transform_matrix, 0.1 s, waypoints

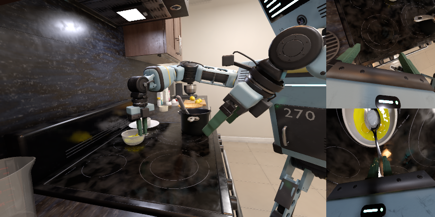R 589 -428 78, -1 -2 -100, -99 -12 2, 13. L 515 -71 184, 15 -63 -76, -97 -25 1, 110. Camera 831 193 304, -48 -86 -19, -86 50 -5
right matrix: 0.121 -0.993 -0.013 0.589 -0.992 -0.121 -0.022 -0.428 0.020 0.015 -1.000 0.078; gripper: 0.013
left matrix: 0.195 -0.969 0.155 0.515 -0.735 -0.248 -0.631 -0.071 0.650 0.009 -0.760 0.184; gripper: 0.110

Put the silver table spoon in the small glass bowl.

right matrix: 0.121 -0.993 -0.011 0.590 -0.992 -0.121 -0.025 -0.429 0.024 0.014 -1.000 0.069; gripper: 0.037
left matrix: 0.193 -0.969 0.157 0.515 -0.730 -0.248 -0.637 -0.070 0.656 0.008 -0.755 0.184
